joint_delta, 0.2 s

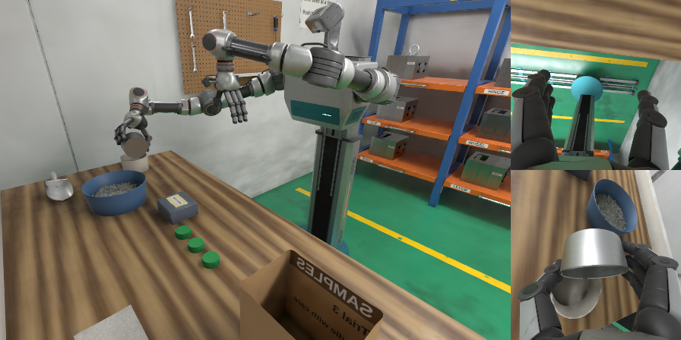R joints 63 32 -19 32 -100 80 150, 792 -382 128, 44 63 -64, 84 -5 54, 88, tips 0 -56 145, 23 46 147, 0 49 146, -23 46 147. L joints 103 0 -85 61 -81 101 -28, 553 -76 262, 0 0 -100, 0 -100 0, 126, tips 0 76 145, 23 -74 147, 0 -74 147, -23 -74 147. Torso joints 688. Base. Camera 1134 692 481, -62 -66 -42, -73 68 1

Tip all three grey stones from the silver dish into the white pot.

R495500508496508496500485t500514501i500492500m500489500r500492500 L500500500501500500500500
